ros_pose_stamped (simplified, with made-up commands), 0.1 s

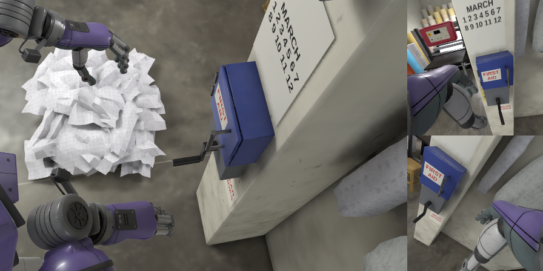R 353 41 1331, 0 0 -100, 100 0 0, 96, tips 15 -12 123, 21 106 124, 4 106 125, -13 107 122. L 343 350 1354, 20 -31 -93, -96 -26 -12, 51, tips 15 -14 124, 21 -80 126, 4 -80 125, -12 -79 122. Camera 347 -133 2240, 17 33 -93, 97 -20 11
right_pose: {position: {x: 0.3527, y: 0.0410, z: 1.3309}, orientation: {x: -0.707, y: -0.707, z: 0.000, w: 0.000}}
right_gripper: {position: 0.0960}
right_thumb: {thumb_x: 0.0149, thumb_y: -0.0120, thumb_z: 0.1231}
right_index: {index_x: 0.0211, index_y: 0.1056, index_z: 0.1242}
right_middle: {middle_x: 0.0039, middle_y: 0.1063, middle_z: 0.1253}
right_ring: {ring_x: -0.0126, ring_y: 0.1067, ring_z: 0.1216}
left_pose: {position: {x: 0.3431, y: 0.3501, z: 1.3537}, orientation: {x: 0.773, y: -0.606, z: 0.177, w: 0.059}}
left_gripper: {position: 0.0507}
left_thumb: {thumb_x: 0.0152, thumb_y: -0.0140, thumb_z: 0.1245}
left_index: {index_x: 0.0210, index_y: -0.0796, index_z: 0.1256}
left_middle: {middle_x: 0.0041, middle_y: -0.0798, middle_z: 0.1254}
left_ring: {ring_x: -0.0125, ring_y: -0.0791, ring_z: 0.1216}

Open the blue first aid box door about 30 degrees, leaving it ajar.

right_pose: {position: {x: 0.3530, y: 0.0411, z: 1.3309}, orientation: {x: -0.707, y: -0.707, z: 0.000, w: 0.000}}
left_pose: {position: {x: 0.3752, y: 0.3318, z: 1.3306}, orientation: {x: 0.788, y: -0.562, z: 0.238, w: 0.079}}
left_gripper: {position: 0.0437}
left_thumb: {thumb_x: 0.0142, thumb_y: -0.0140, thumb_z: 0.1244}
left_index: {index_x: 0.0210, index_y: -0.0766, index_z: 0.1256}
left_middle: {middle_x: 0.0041, middle_y: -0.0768, middle_z: 0.1254}
left_ring: {ring_x: -0.0125, ring_y: -0.0775, ring_z: 0.1216}
